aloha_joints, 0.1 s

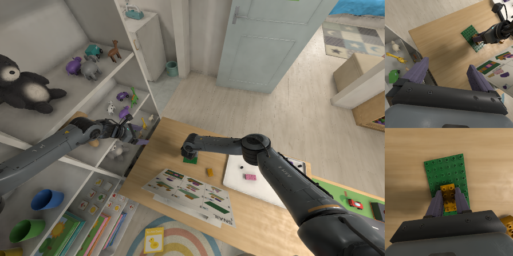R joints 59 12 -100 66 -56 -39 -18, 513 -87 30, 29 -13 -95, -41 -91 0, 30. L joints 90 37 -117 75 -33 25 -115, 614 172 235, 14 -54 -83, -96 -29 4, 94. Torso joints 632. Base. Camera 225 -17 889, 48 -13 -87, -26 -97 0
[1.563, 0.653, -2.047, 1.313, -0.582, 0.439, -2.000, 1.00, 1.028, 0.213, -1.750, 1.153, -0.974, -0.680, -0.309, 0.32, 0.632, 0.000, 0.000, 0.000]

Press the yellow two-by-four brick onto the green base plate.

[1.565, 0.654, -2.046, 1.315, -0.584, 0.439, -1.999, 1.00, 1.031, 0.217, -1.748, 1.160, -0.980, -0.682, -0.306, 0.01, 0.631, 0.000, 0.000, 0.000]
